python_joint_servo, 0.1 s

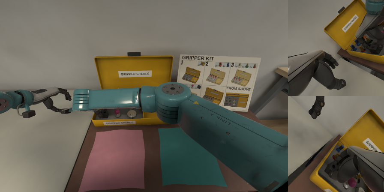R joints 90 -12 -93 61 43 -82 90, 585 97 54, 3 0 -100, 98 -21 3, 22, tips 14 28 124, 20 64 125, 3 65 125. L joints 126 49 -141 93 98 -8 10, 629 261 117, 23 -14 -96, -84 48 -27, 50, tips 15 -14 125, 21 -79 126, 4 -80 126. Torso joints 255. Base. Head -14 41. Camera 171 -21 497, 73 -19 -66, -25 -97 0
right.servo_j([1.563, -0.201, -1.629, 1.058, 0.751, -1.427, 1.575])
right.gripper.move(0.022)
right.move_thumb(0.014, 0.028, 0.124)
right.move_index(0.020, 0.064, 0.125)
right.move_middle(0.003, 0.065, 0.125)
left.servo_j([2.202, 0.858, -2.453, 1.625, 1.717, -0.139, 0.181])
left.gripper.move(0.050)
left.move_thumb(0.015, -0.014, 0.125)
left.move_index(0.021, -0.079, 0.126)
left.move_middle(0.004, -0.080, 0.126)
torso.move(0.255)
base.move(0.000, 0.000, 0.000)
head.move(-0.250, 0.720)

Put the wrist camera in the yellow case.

right.servo_j([1.555, -0.203, -1.632, 1.053, 0.745, -1.421, 1.577])
right.gripper.move(0.007)
right.move_thumb(0.018, 0.058, 0.112)
right.move_index(0.020, 0.043, 0.117)
right.move_middle(0.004, 0.055, 0.121)
left.move_thumb(0.015, -0.014, 0.124)
left.move_index(0.021, -0.079, 0.125)
head.move(-0.252, 0.720)
